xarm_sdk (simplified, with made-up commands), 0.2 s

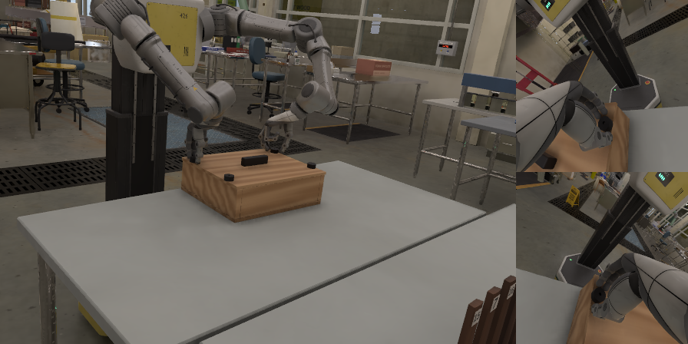R 545 -163 124, -3 0 -100, -95 30 3, 34, tips 14 25 134, 26 76 135, 7 76 135, -11 44 71. L 561 161 125, -3 -1 -100, 86 51 -3, 35, tips 14 -25 134, 25 -76 135, 7 -76 135, -11 -43 71. Base. Camera 1680 -980 529, -69 66 -30, 67 74 10
right.set_servo_cartesian([544.7, -163.5, 124.4, 178.3, -0.5, -107.2])
right.set_gripper_position(281)
right.move_thumb(14.4, 25.4, 134.2)
right.move_index(25.9, 75.7, 135.1)
right.move_middle(7.0, 76.1, 135.1)
right.move_ring(-10.8, 43.5, 71.0)
left.set_servo_cartesian([561.4, 161.5, 124.6, -178.2, -0.1, 120.8])
left.set_gripper_position(284)
left.move_thumb(14.4, -25.0, 134.0)
left.move_index(25.3, -75.8, 135.2)
left.move_middle(6.8, -75.9, 135.4)
left.move_ring(-10.7, -43.5, 71.4)
base.move(0.0, 0.0, 0.0)

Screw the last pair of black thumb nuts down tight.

right.set_servo_cartesian([544.6, -163.3, 123.6, 178.2, -0.5, -107.2])
right.set_gripper_position(209)
right.move_thumb(15.4, 30.3, 134.2)
right.move_index(25.9, 71.7, 135.1)
right.move_middle(7.0, 71.1, 135.1)
right.move_ring(-10.8, 43.6, 70.7)
left.set_servo_cartesian([560.9, 162.5, 124.6, -178.2, -0.1, 120.8])
left.set_gripper_position(212)
left.move_thumb(15.4, -30.0, 134.0)
left.move_index(25.3, -71.9, 135.2)
left.move_middle(6.8, -70.8, 135.4)
left.move_ring(-10.7, -43.3, 70.8)
base.move(0.2, 0.0, 0.0)
